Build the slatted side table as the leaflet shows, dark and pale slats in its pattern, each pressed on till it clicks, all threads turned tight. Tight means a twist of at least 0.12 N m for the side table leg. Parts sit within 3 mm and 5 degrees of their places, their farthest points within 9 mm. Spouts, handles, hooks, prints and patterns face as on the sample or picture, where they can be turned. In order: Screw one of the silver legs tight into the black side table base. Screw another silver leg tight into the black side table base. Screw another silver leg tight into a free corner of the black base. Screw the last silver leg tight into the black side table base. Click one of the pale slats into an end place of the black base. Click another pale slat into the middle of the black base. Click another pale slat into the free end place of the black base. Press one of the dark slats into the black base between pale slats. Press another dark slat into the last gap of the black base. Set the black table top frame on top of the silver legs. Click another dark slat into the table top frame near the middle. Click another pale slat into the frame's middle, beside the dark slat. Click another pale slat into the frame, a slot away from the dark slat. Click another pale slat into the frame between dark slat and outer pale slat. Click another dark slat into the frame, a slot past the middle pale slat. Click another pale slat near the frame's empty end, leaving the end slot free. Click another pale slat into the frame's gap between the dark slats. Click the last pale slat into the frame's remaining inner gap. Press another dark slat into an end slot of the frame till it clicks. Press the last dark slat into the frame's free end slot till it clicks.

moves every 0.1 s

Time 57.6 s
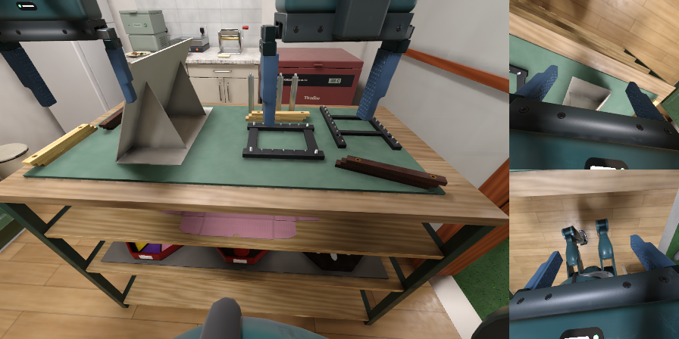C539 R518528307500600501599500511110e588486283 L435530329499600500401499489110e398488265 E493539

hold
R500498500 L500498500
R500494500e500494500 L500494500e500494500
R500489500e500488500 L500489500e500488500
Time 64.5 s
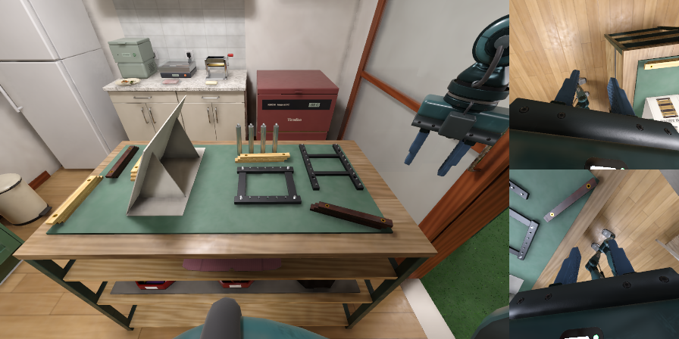C539 R585564329500600500576500435045e625522267 L311567293500600500536500593046e367524242 E493539

B508501453
B509501447
B510502440
B511502435
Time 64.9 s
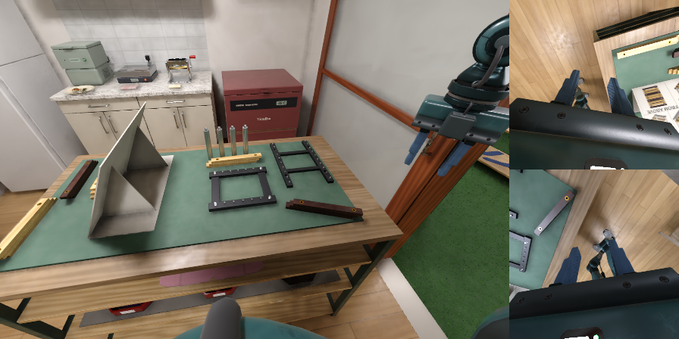C539 R585564329500600500576500435045e624522268 L311567293500600500536500593046e366524240 E493539

B512502430
B512501425
B513502421
B514502418
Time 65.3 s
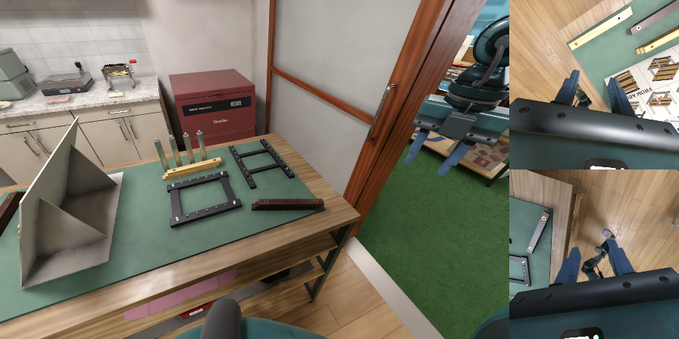C539 R585564329500600500576500435045e624522269 L311567293500600500536500593046e366524239 E493539

B514502417
B514502415
B514502415
B514502415
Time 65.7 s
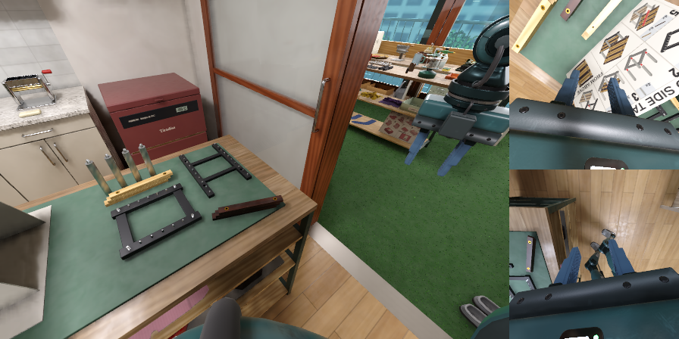C539 R585564329500600500576500435045e624522269 L311567293500600500536500593046e366524239 E493539

B514501416
B514502418
B514502421
B513502424
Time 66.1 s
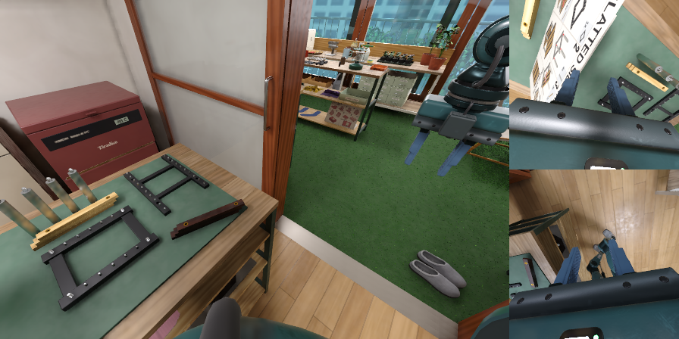C539 R585564329500600500576500435045e624522268 L311567293500600500536500593046e366524240 E493539

B512501428
B511501433
B510502440
B509502446
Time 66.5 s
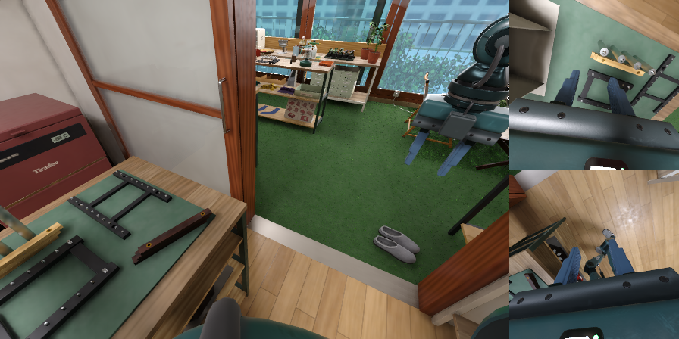C539 R585564329500600500576500435045e624522268 L311567293500600500536500593046e366524241 E493539

B508501452
B507501459
B505501467
B504501475
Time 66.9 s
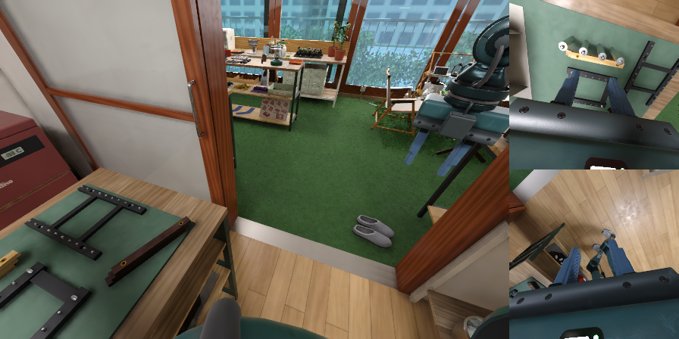C539 R585564329500600500576500435045e625522267 L311567293500600500536500593046e366524242 E493539

B503501483
B502500491
hold
hold
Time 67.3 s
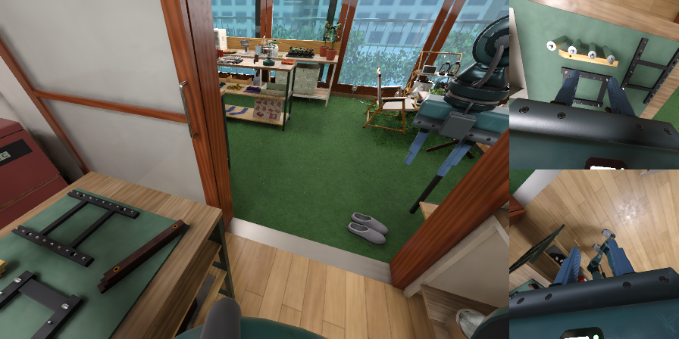C539 R585564329500600500576500435045e625522266 L311567293500600500536500593046e367524244 E493539

hold
hold
hold
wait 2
E503500
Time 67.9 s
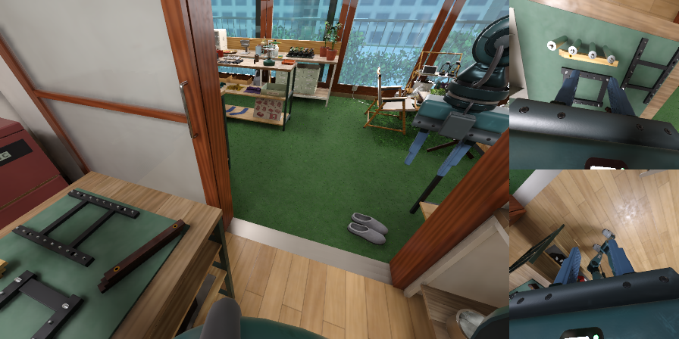C539 R585564329500600500576500435045e625522266 L311567293500600500536500593046e367524244 E493539

E518501
E546503
E580505
E612507
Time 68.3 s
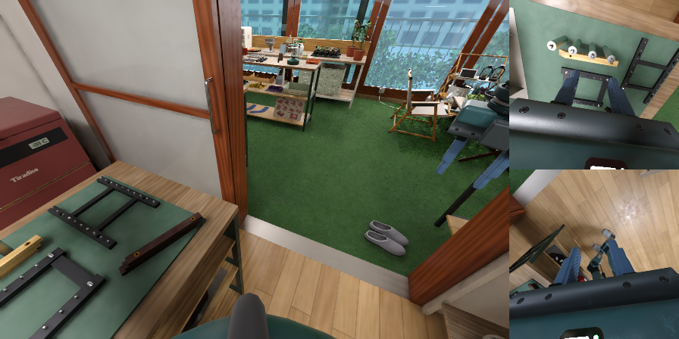C539 R599564314500600500565500424045e629521246 L323567320500600500549500587046e370524264 E501540

E635508
E647508
E645508
E632508
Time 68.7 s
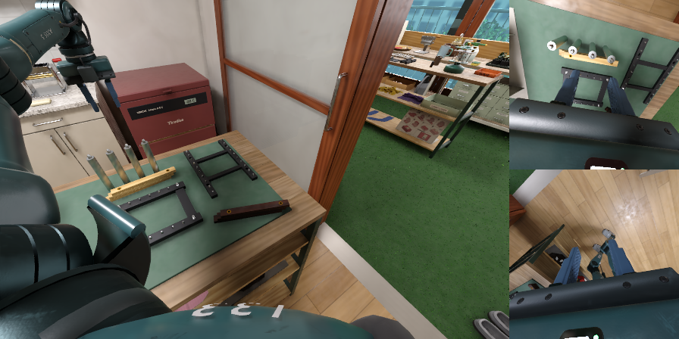C541 R630563245500600500513500401045e617521171 L403566402500600500589500545046e411524329 E535542

E606506
E570504
hold
hold
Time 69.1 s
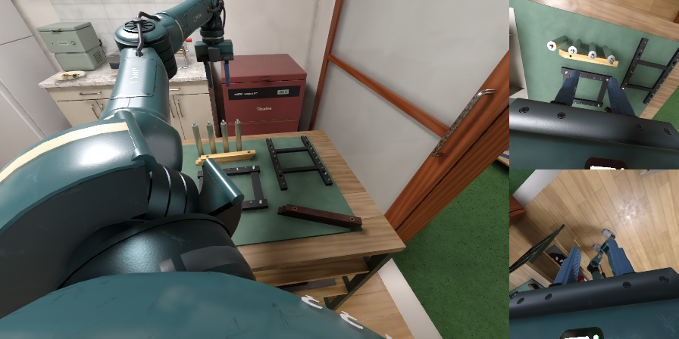C542 R627563196500600500476500403045e589520132 L472566425500600500600500510046e453523353 E556543

hold
hold
hold
hold
L500502500
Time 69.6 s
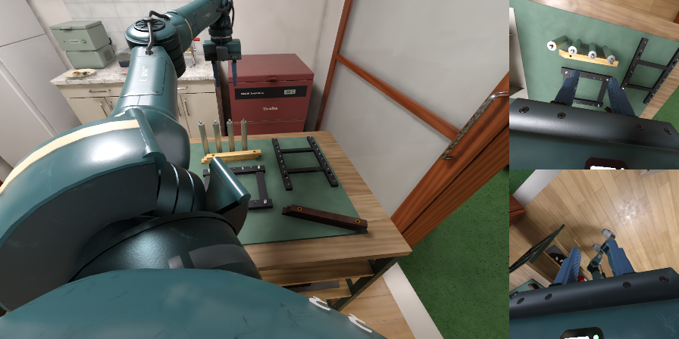C543 R626563194500600500474500403045e587520130 L476566426500600500600500508046e456523354 E557543

L502515501
L503530501
L502544501
L501550501
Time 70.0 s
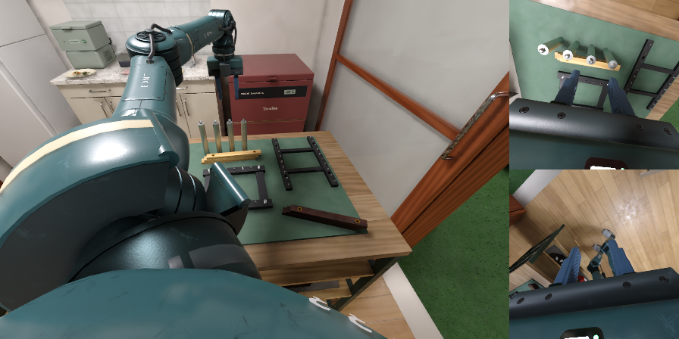C543 R626563194500600500474500403045e587520130 L476580426500600500600500508046e454527354 E557543

L500544500
L500532500
L500517500
hold
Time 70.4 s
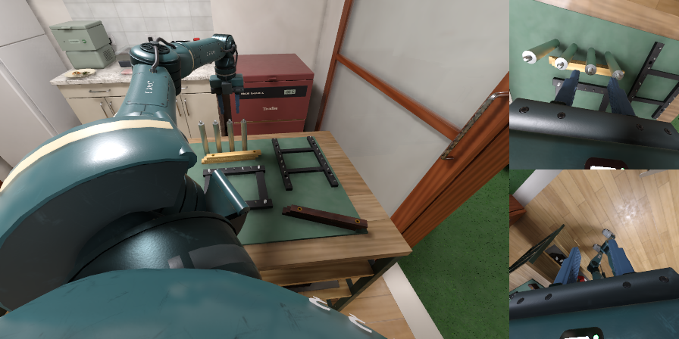C543 R626563194500600500474500403045e587520130 L476591426500600500600500508046e452532355 E557543

hold
hold
hold
L498508499499500501489
L496516498
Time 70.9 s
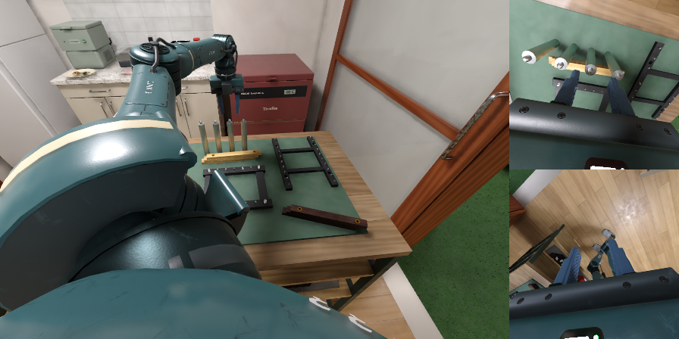C543 R626563194500600500474500403045e587520131 L476592426500600500600500508043e452532355 E557543

L496522498499500501500
L498523498
L499521499e500510502
L500516500
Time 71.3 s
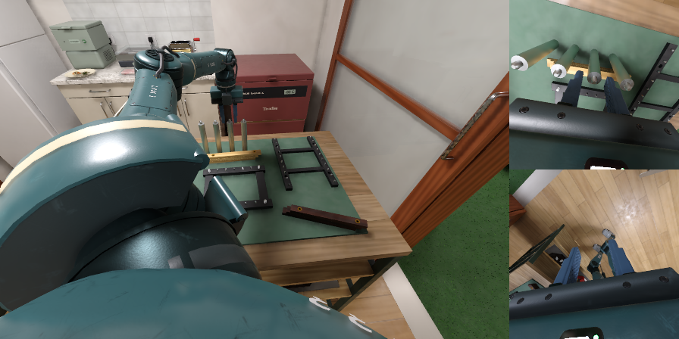C543 R626563194500600500474500403045e587520130 L475601425499600499600501508035e452536355 E557543

L500509501
hold
hold
hold
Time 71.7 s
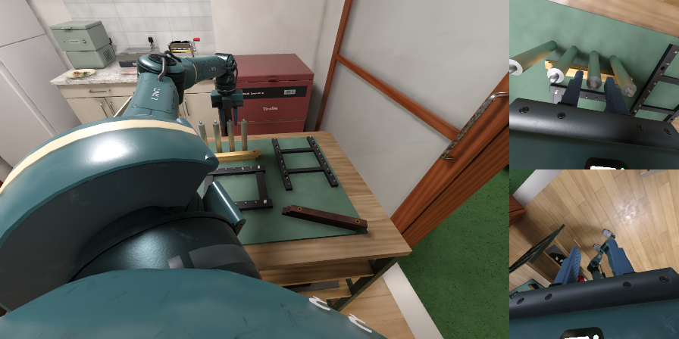C543 R626563194500600500474500403045e587520130 L475604425499600499600501508035e453537355 E557543

L500500500500500500465
hold
hold
hold
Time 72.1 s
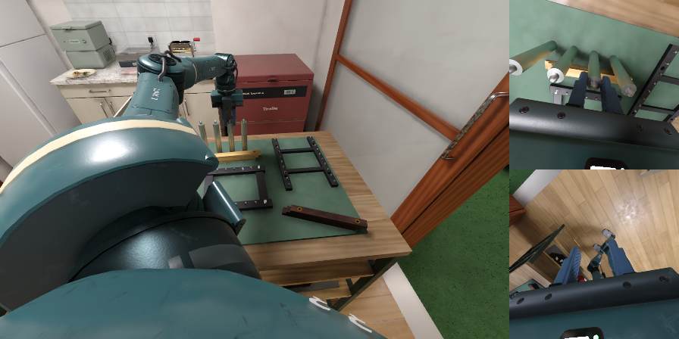C543 R626563194500600500474500403045e587520130 L475604425499600499600501508022e453537355 E557543

hold
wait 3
L500484499
L501469497500499500500
L505466490500496500500
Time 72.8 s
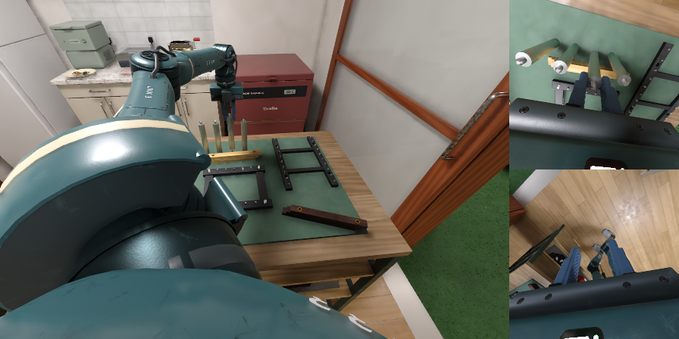C543 R626563194500600500474500403045e587520130 L475596424499600499600501509022e451535355 E557543

L509474479500491500500
L515486465500484500500
L520496453499479500500
L524500445499476500500
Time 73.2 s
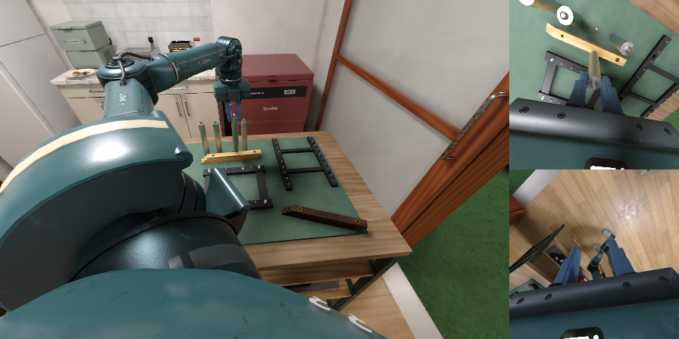C543 R626563194500600500474500403045e587520130 L482590409499600500594501533022e439537350 E557543

L527501441499474500500
L528501439499473500500
L527501440498473500500
L526501440498473500500
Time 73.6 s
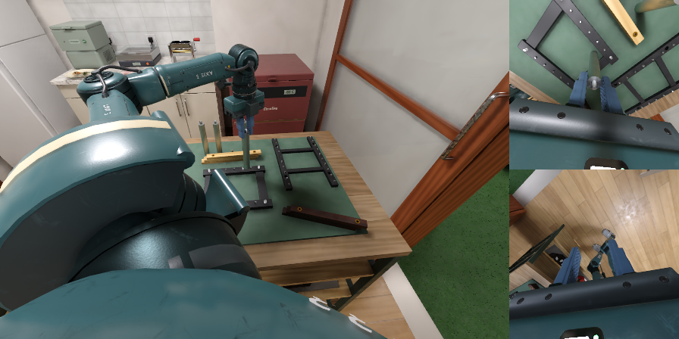C543 R626563194500600500474500403045e587520130 L494590384499600501575500567022e430541346 E557543

L526502440499473501500e498504497
L527502439499473501500e503501501
L526502442499474500500e507497505
L521504452499478500500e508495506
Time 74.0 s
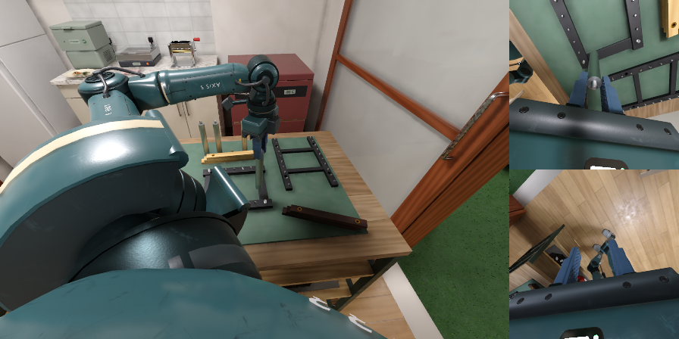C543 R626563194500600500474500403045e587520131 L504591360499600501545499589022e431542346 E557543

L515506465498484500500
L509505481498491500500
L503502493
hold
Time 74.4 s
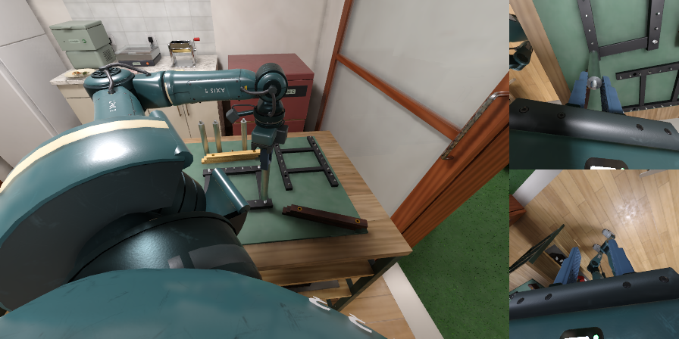C543 R626563194500600500474500403045e587520130 L507592353499600500534501594022e433540347 E557543

L500500500
hold
L503503500501500500500
L505504500
L504503500
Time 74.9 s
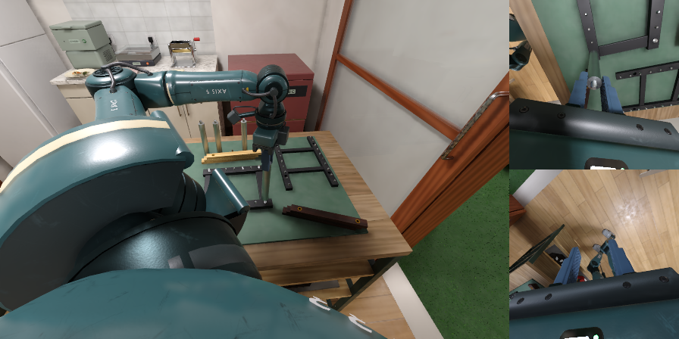C543 R626563194500600500474500403045e587520130 L508593353499600501534500594022e434540348 E557543

L501501500
hold
hold
L500504500
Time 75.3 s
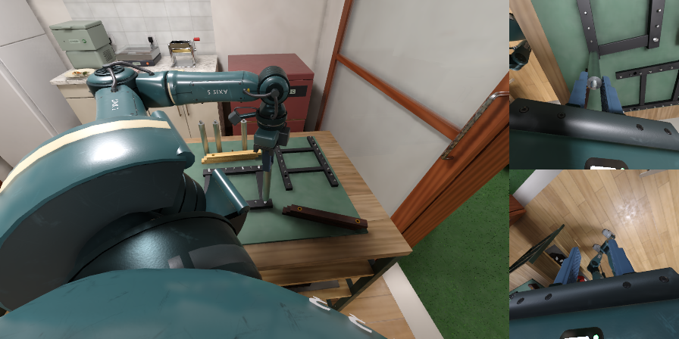C543 R626563194500600500474500403045e587520130 L508593353499600501534500594022e434540348 E557543

L500507500
L500509500
L500508500
L499506500
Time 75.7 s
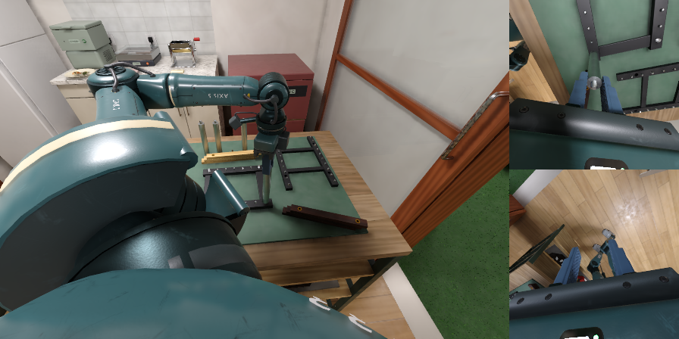C543 R626563194500600500474500403045e587520130 L508597353499600501534500594022e434540348 E557543

L499505500
hold
hold
hold
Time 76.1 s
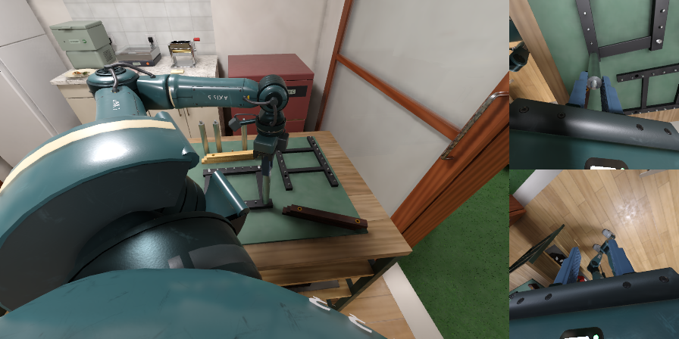C543 R626563194500600500474500403045e587520131 L508598353498600501534500594022e434540348 E557543

L500503500500514500500
L500503500500529500500
L500503500500542500500
L500503500500550500500
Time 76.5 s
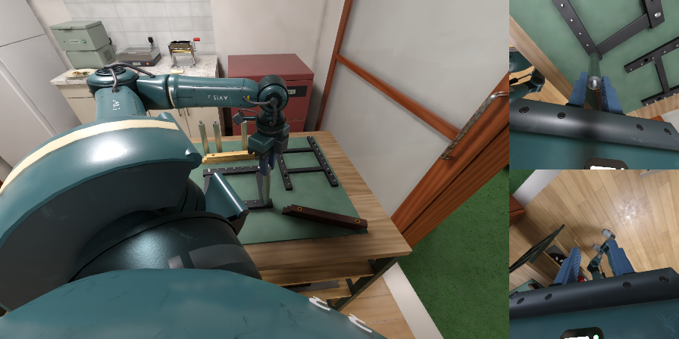C543 R626563194500600500474500403045e587520131 L508598353499600501572500570022e434540348 E557543

L500503500500554500500
L500503500500554500500
L500503500499555500500
L500503500499554500500
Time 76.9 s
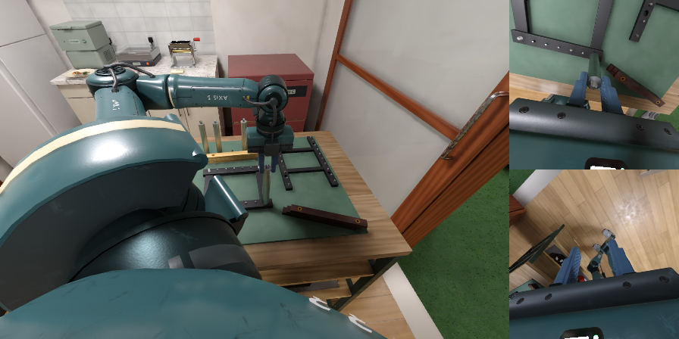C543 R626563194500600500474500403045e587520131 L508598353499600501600501499022e434540348 E557543

L500503500499554500500
L500503500500555500500
L500503500500555500500
L500503500499554500500
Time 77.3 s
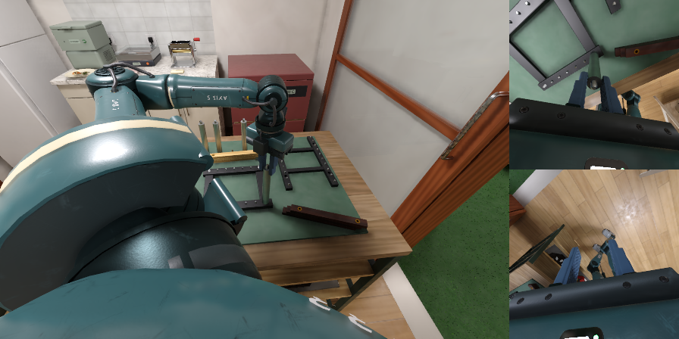C543 R626563194500600500474500403045e587520131 L508598353499600501571502429022e434540348 E557543

L500503500499555500500
L500503500500555500500
L500503500500555500500
L500503500500555501500
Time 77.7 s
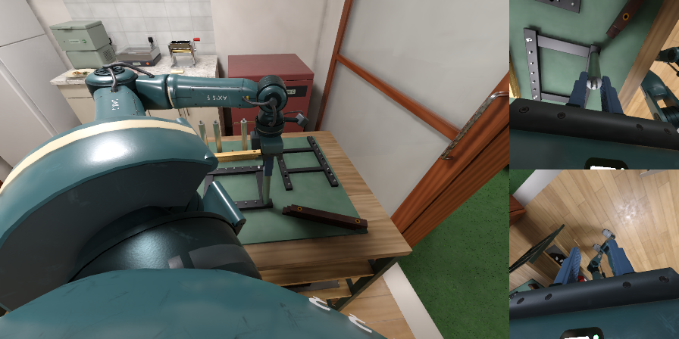C543 R626563194500600500474500403045e587520131 L508598353499600501500501400022e434540348 E557543

L500503500500554501500
L500503500500554500500
L500503500499555500500
L500503500499555500500
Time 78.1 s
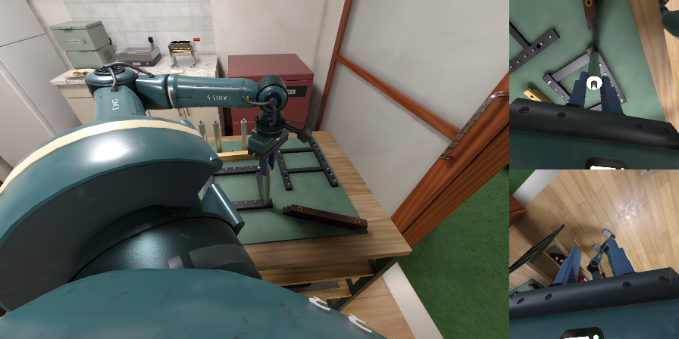C543 R626563194500600500474500403045e587520131 L508598353499600501429500429022e434540348 E557543

L500503500500555500500
L500503500500554500500
L500503500500554500500
L500503500500555501500
